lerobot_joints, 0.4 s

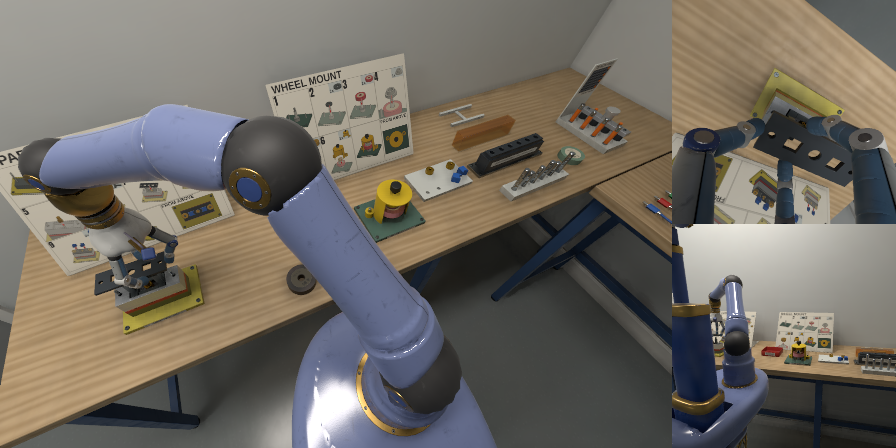R joints -35 36 28 77 -15 72 -38, 374 425 143, -4 1 -100, -19 98 2, 50, tips 0 -31 146, 30 18 146, -29 18 147. Torso joints 531. Base. Head -14 54. Camera 11 133 666, 57 -14 -81, -24 -97 0
{"j1.pos": -34.5, "j2.pos": 36.0, "j3.pos": 28.5, "j4.pos": 76.9, "j5.pos": -14.6, "j6.pos": 71.8, "j7.pos": -37.7, "grip.pos": 35, "thumb_x.pos": 0.0, "thumb_y.pos": -30.9, "thumb_z.pos": 146.2, "index_x.pos": 29.7, "index_y.pos": 18.0, "index_z.pos": 146.0, "middle_x.pos": -28.7, "middle_y.pos": 18.1, "middle_z.pos": 146.5, "t1.pos": 531.4, "forward.pos": 0.0, "left.pos": 0.0, "turn_left.pos": 0.0, "pan.pos": -14.1, "tilt.pos": 54.0}

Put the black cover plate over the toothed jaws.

{"j1.pos": -35.5, "j2.pos": 36.9, "j3.pos": 27.5, "j4.pos": 77.9, "j5.pos": -15.8, "j6.pos": 70.4, "j7.pos": -35.9, "grip.pos": 25, "thumb_x.pos": 0.0, "thumb_y.pos": -25.0, "thumb_z.pos": 144.7, "index_x.pos": 12.7, "index_y.pos": 12.5, "index_z.pos": 140.1, "middle_x.pos": -11.9, "middle_y.pos": 13.6, "middle_z.pos": 141.5, "t1.pos": 531.4, "forward.pos": 0.0, "left.pos": 0.0, "turn_left.pos": 0.0, "pan.pos": -14.0, "tilt.pos": 54.0}
